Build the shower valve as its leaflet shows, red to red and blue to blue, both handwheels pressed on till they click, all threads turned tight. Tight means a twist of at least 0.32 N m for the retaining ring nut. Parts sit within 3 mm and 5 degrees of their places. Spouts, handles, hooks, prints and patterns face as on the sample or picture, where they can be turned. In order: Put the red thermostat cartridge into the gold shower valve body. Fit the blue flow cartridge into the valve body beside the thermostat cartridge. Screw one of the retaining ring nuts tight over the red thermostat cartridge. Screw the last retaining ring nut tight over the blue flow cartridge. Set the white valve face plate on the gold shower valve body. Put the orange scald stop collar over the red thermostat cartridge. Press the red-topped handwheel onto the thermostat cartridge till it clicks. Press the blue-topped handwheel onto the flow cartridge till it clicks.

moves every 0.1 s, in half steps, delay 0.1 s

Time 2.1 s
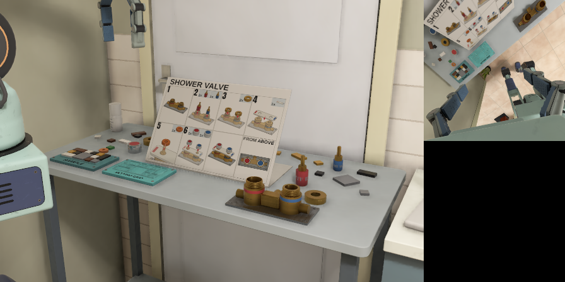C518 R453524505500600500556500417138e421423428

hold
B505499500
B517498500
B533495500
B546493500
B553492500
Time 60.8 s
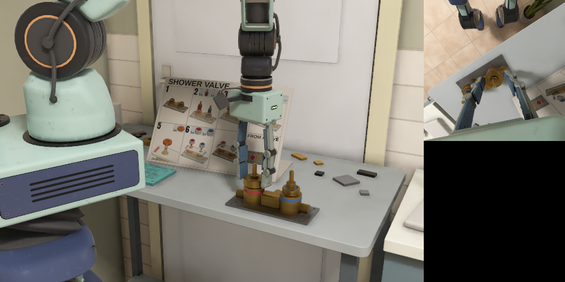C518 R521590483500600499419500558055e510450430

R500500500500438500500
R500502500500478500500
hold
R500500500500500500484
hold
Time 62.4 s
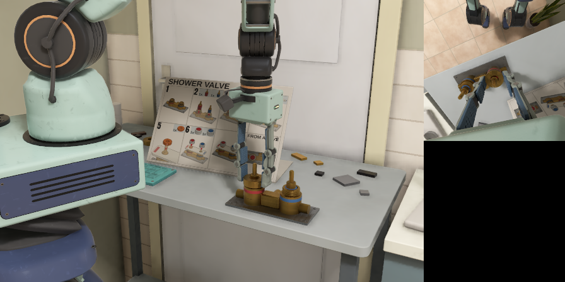C518 R522590483500600499435500576046e508448434

R500500500500610500500
R500500500500608500500
R500500500500610500500
R499500499500608500500
R499500499500610500500
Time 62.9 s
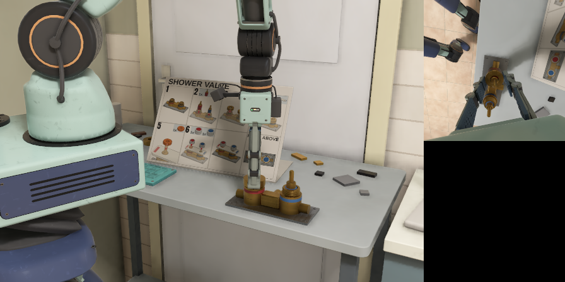C518 R522590483500600499532501595046e501444444

R499500499500608500500
R499500499500608500500
R499500499500610500500
R499500499497608500500
R499500499497608500500
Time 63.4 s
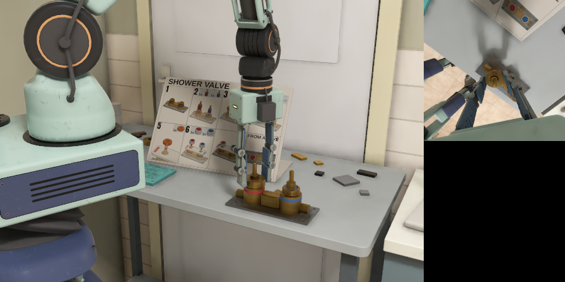C518 R522590483500600500597500523046e496441452

R499500499499608501500
R499500499500608500500
R499500499500610500500
R500500500500610500500
R500500500500604500500
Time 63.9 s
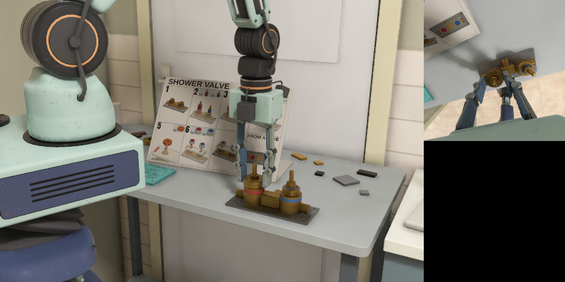C518 R522590483500600499571500430046e490441460

R500500500500460500500
hold
hold
hold
hold
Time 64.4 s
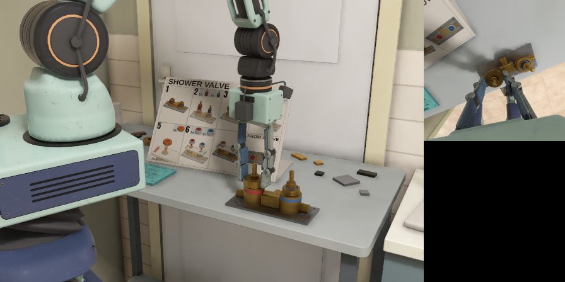C518 R522590483500600499576500435045e491441459

R500500500500516500500
R500500500500532500500
R500500500500538500500
R500500500500538500500
R500500500500534500500
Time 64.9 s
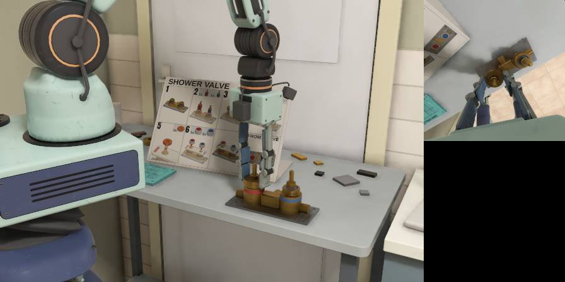C518 R522590483500600499560500420045e490441461

R500500500500530500500
R500500500500524500500
R501500501500516500500
hold
hold
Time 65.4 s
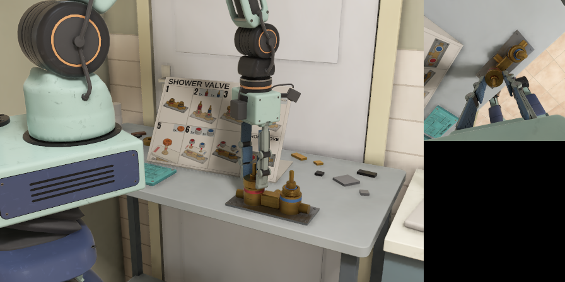C518 R522590483500600499545499411046e489441462

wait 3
R503500500
hold
hold
R503500500500504500515
hold
hold
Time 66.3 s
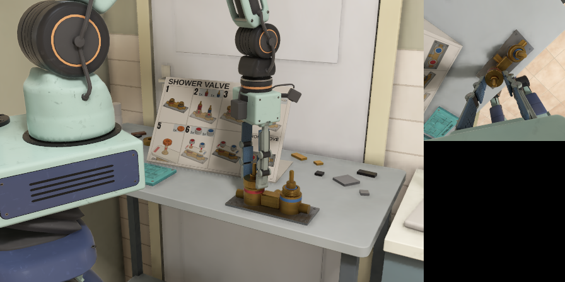C518 R522590483500600499544499410054e489441462

hold
hold
hold
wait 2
R500472500
R500442500500498500503
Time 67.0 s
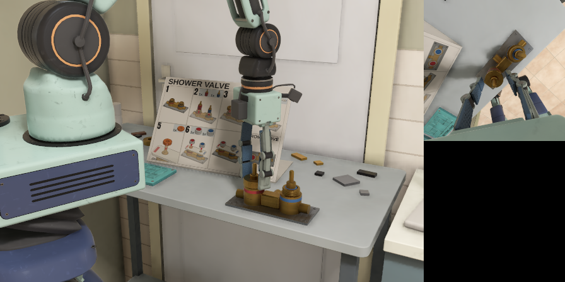C518 R522588483500600499543499410061e488440461

R500416500
R500404500500500500500
R499396501
R497394503
R493394510500498500500
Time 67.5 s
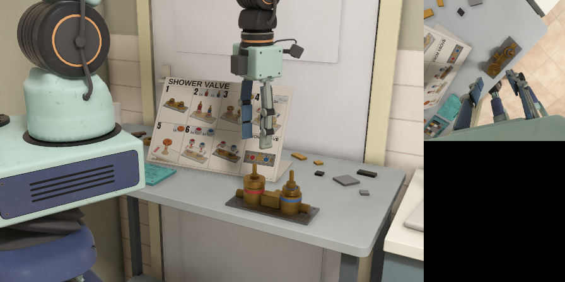C518 R522562483500600500543500410064e471428449

R488396519499496501500
R479404532499494501500
R472412545499490501500
R461426560500488503500
R453442571501486501500
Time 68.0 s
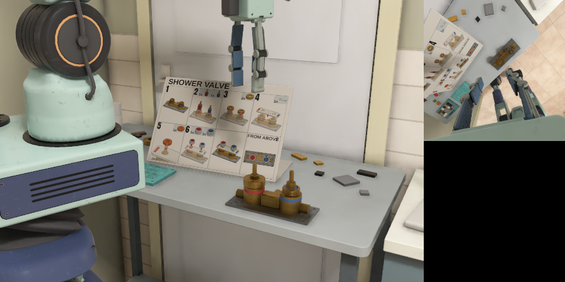C518 R516537493500600500550500413064e458424442

R447460584500482500500
R444474587499480501500
R443488589500482503500
R443496589501482501500
R440498589501482501500
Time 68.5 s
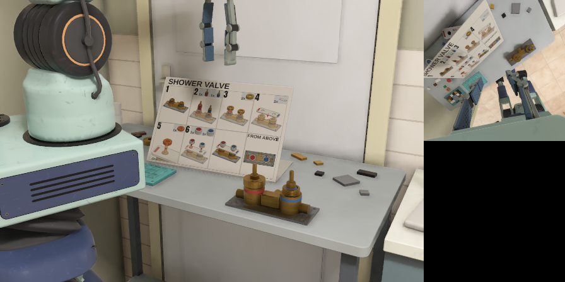C518 R501530516500600499564500423064e458425448

R441500590501482501500
R441502590501480501500
R441500590501480499500
R443500589501482499500
R441500587501482501500
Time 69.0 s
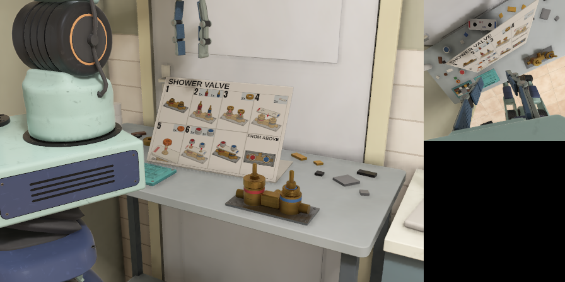C518 R485530540500600499576499435064e461430462

R443500589501482501500
R441502590501482501500
R440504589503482500500
R441510587503482500500
R441520587501482501500
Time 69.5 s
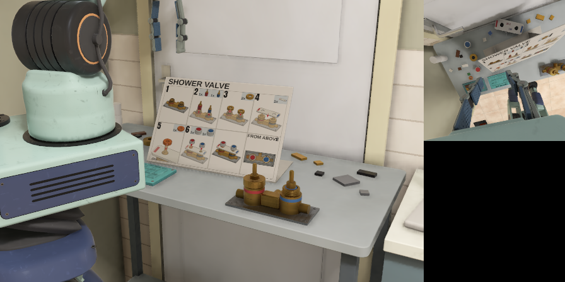C518 R469531565500600499586500449064e461439480

R447534584501482501500
R451552577503484500500
R457566567503486500500
R467580551503488500500
R476594538503492500500
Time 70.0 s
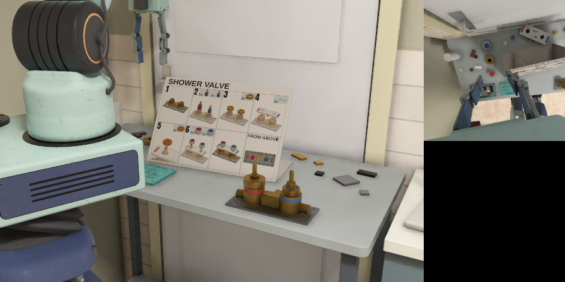C518 R456546584500600499593500462064e458456499

R487602523503496500500
R493604513501498501500
R497606506
R500608500
R500604500501500499500
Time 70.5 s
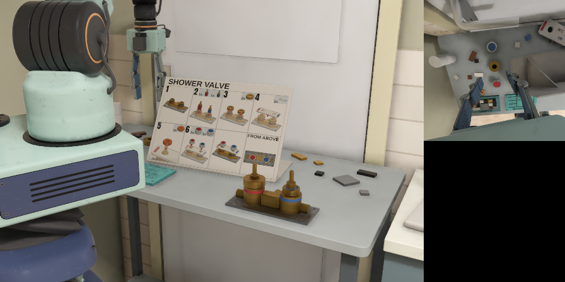C518 R454575587500600499593500464064e458468507

R501602499
R500588500
R500564500
R500534500
hold
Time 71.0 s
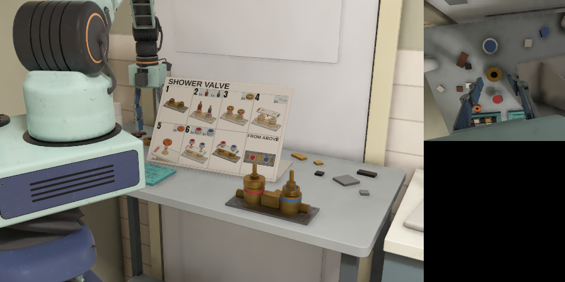C518 R454595587500600499593500464064e458479512

hold
hold
R499514501
R499528501
R499534501
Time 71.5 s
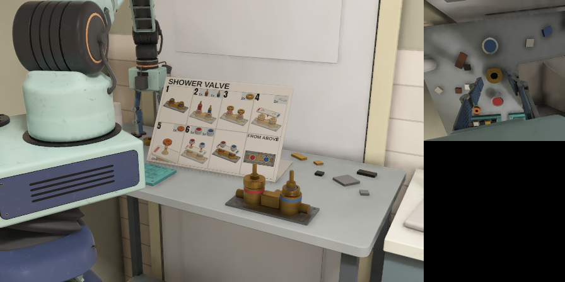C518 R454598587500600500593500464064e458481513

R500528500
R500516500
hold
hold
R500500500500500500475
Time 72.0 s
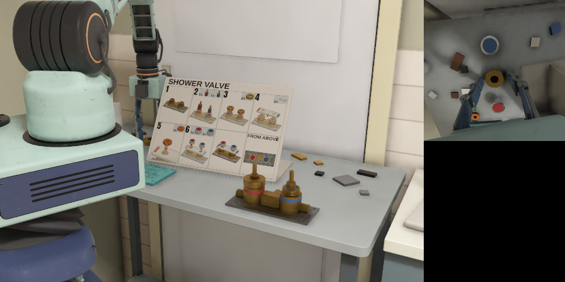C518 R454602587500600500593500464064e458483514

hold
hold
hold
hold
hold
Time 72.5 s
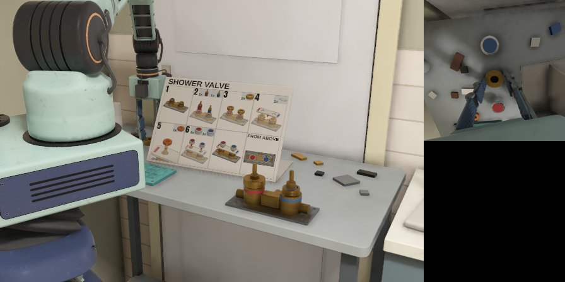C518 R454602587500600500593500464046e458483514

hold
R500500500500500500504
hold
hold
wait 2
R500470500
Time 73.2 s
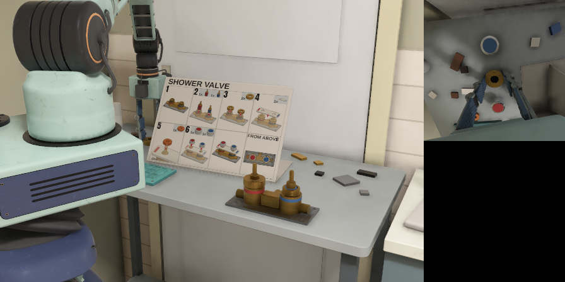C518 R454602587500600500593500464046e458483514

R500440500
R500410500
R499400499
R500392500
R500394500
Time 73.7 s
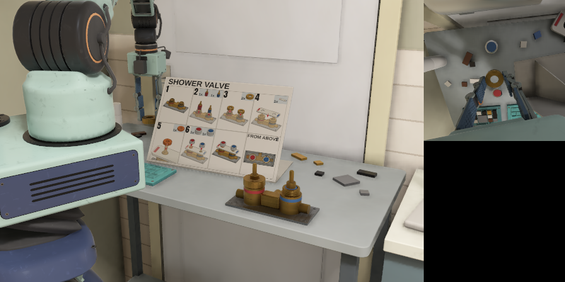C518 R454579587500600500593500464046e457470508

R501394499
R503394497500498500500
R508392491500494500500
R513396482499490501500
R523404469499482501500
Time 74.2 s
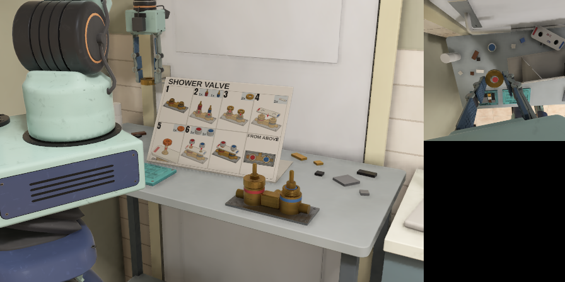C518 R456550585500600500595500468046e458457500

R532412456499472499500
R543426442499464499500
R551442430499458501500
R559460424499454501500
R563474420499450499500
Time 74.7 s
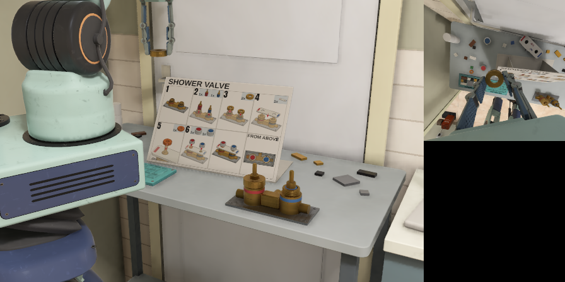C518 R468532569499600500600501502046e464442483

R563488414499446499500
R563496414497446500500
R565498415497448500500
R565500415499448499500
R563500414500448500500
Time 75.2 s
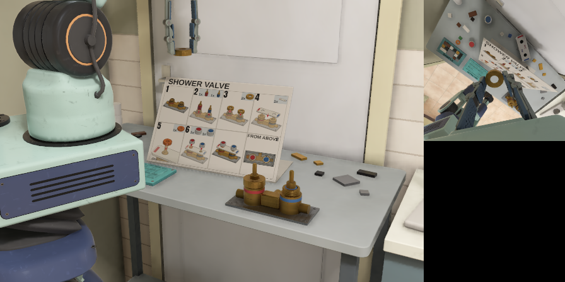C518 R485530546500600500587500549046e468432464

R563500414499446501500
R565498415499446499500
R565498415499446499500
R566500414499446499500
R565500415499446499500
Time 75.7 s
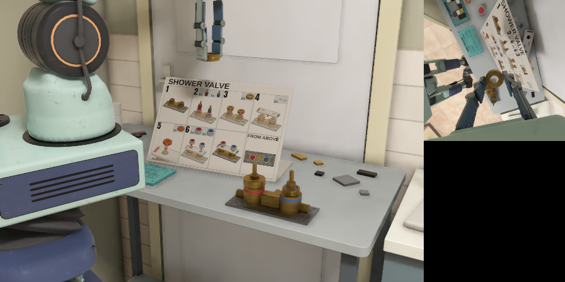C518 R502530523499600500552500585046e467427449

R563500414499446499500
R563498414499446499500
R566500414499446499500
R566502414499446501500
R563508417499448501500
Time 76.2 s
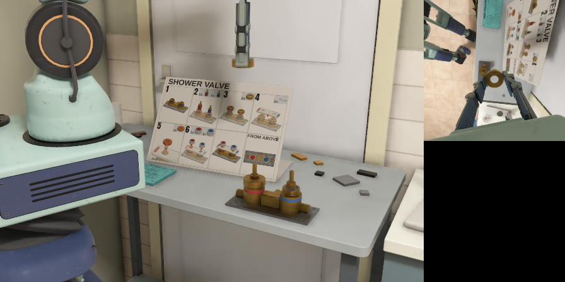C518 R520530499499600500505500600046e465425440

R563518417499446499500
R560532420499448499500
R556546424499452499500
R547566437499460499500e545512484
R538582448500468497500e557518482
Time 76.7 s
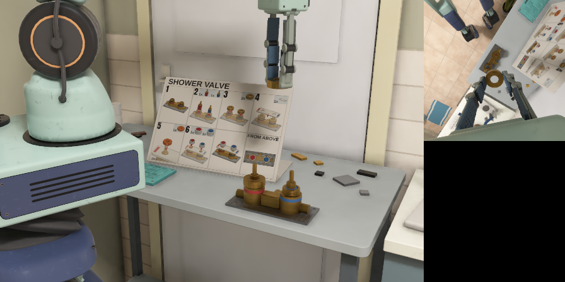C518 R535541479499600499461500592046e473427436

R528592463501476499500e563524485
R519598477500484500500e569530490
R509604487499492499500e576536488
R504602496e576542483
R499586499501498499500e569542482
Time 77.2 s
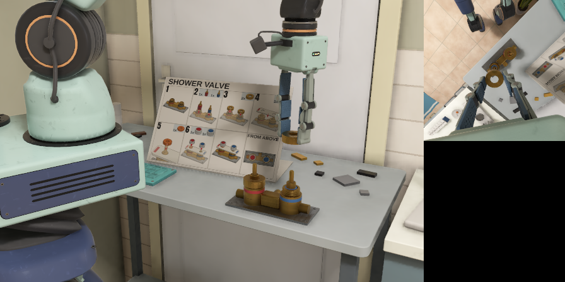C518 R540568472499600499449501586046e493436432

R499562501e548532490
R499532501e524518498
hold
R500500500
hold
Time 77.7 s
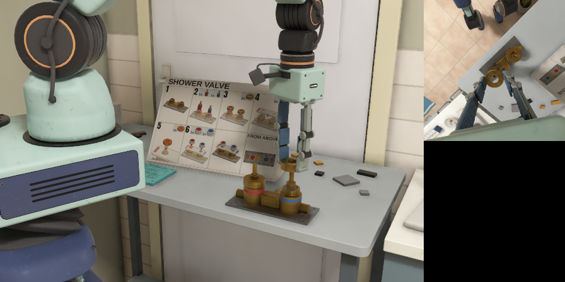C518 R539577472499600499449500586046e499441431

R500502500
R500520500
R500540500500502500500
R500548500
R500540500
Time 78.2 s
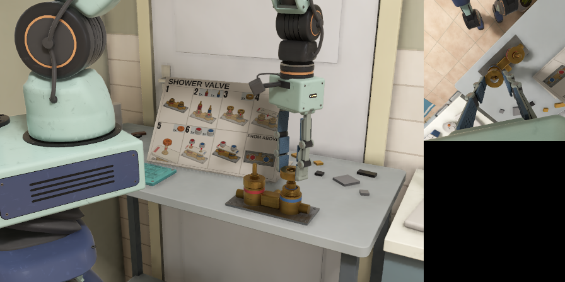C518 R539584472499600499449500586046e504444433

R499530499
R499522499
R500512500
hold
hold
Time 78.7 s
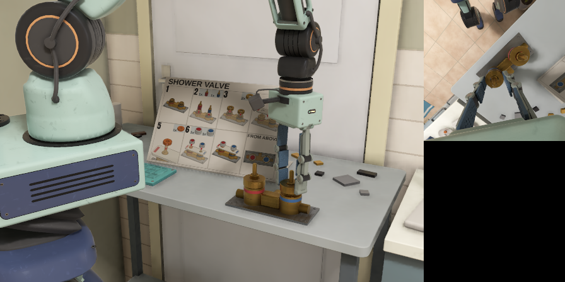C518 R539589472499600499449500586046e506447434

R500502500500544500500
R500502500500588500500
R500502500500604500500
R500502500500606500500
R500502500500608500500
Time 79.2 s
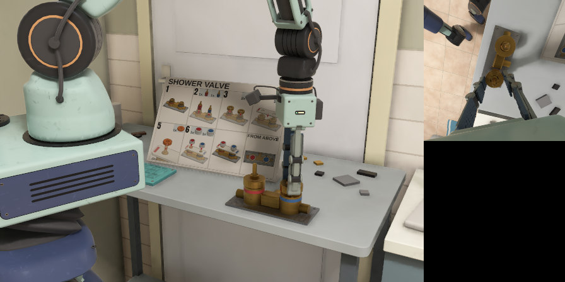C518 R539589472499600500517501599045e504445441

R500502500500608500500
R501502499500608500500
R501502499500608500500
R500502497500608500500
R500502497499608501500
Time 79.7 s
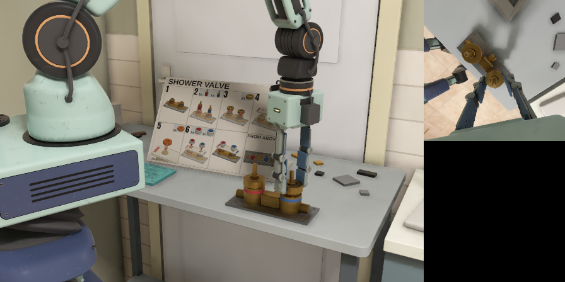C518 R539589472499600500592500539045e500444449

R499502499499608501500e482500543
R499502499499606501500
R499502499499606501500
R499502499499608501500
R499502499499606501500
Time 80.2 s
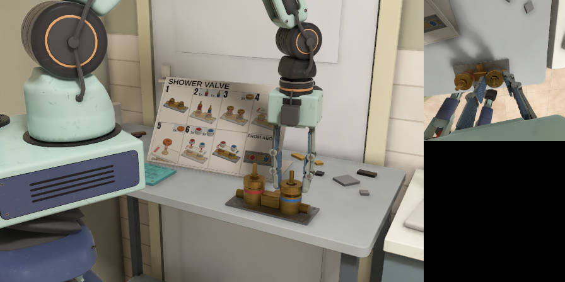C518 R540589472500600500582500443045e495444459

R499502499500604500500
R499502499500604500500
R499502499500606500500
R499502499500606503500
R499502499501606501500
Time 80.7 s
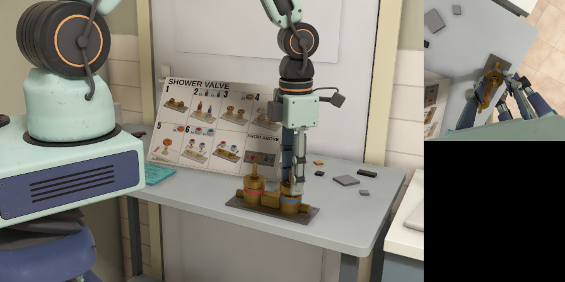C518 R540589472500600500498500400045e491445468

R497502500500606500500
R497502500500606500500
R497502500500606500500e481516545
R497502500500606500500
R499502501500604500500
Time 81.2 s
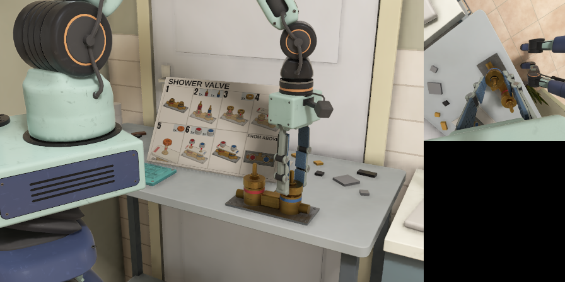C518 R540589472500600500415500447045e486449478

R499502501500606500500
R499502501500604500500
R499502501500606500500
R500502500500606500500
R501502501500604500500
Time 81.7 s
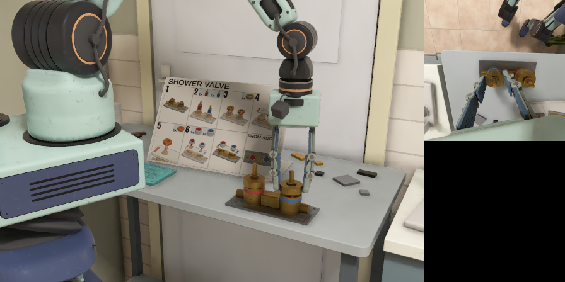C518 R540589472501600500410501543045e481454488

R501502501499604501500e483532539
R501502501500606500500
R501502501500604500500
R501502501500604500500
R501502501500608500500e486532530
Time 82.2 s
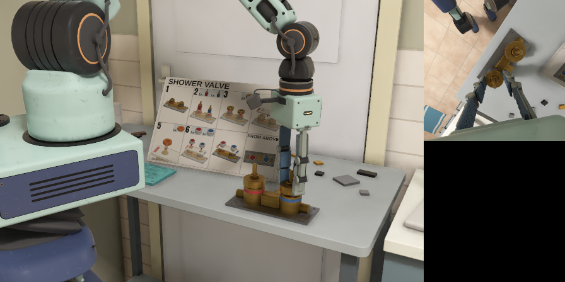C518 R540589472500600499485501599045e477461497

R501502501500600500510
R503502500500560500500
R500502500500522500500
hold
hold
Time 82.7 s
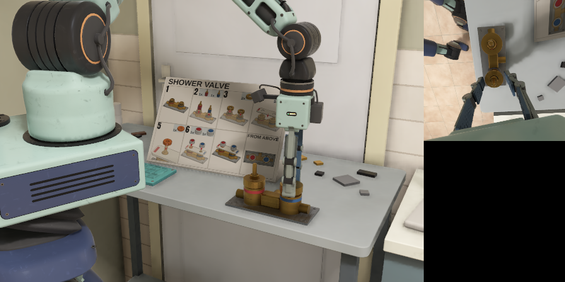C518 R540589473500600500533500594056e476465500

hold
R500500500500454500500
R500500500500408500500e511478480
R501500499500390500500
R500500500500388500500
